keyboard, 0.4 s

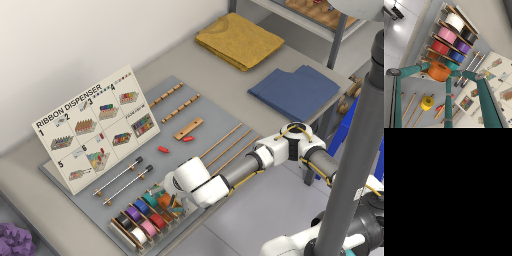R -103 1323 876, -34 88 34, -63 -48 61, 42, tips 0 -59 199, 10 7 199, -9 7 199. Base. Camera 1449, 0 75 66, 100 0 0

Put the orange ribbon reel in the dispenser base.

> a3 f6 s3 x15
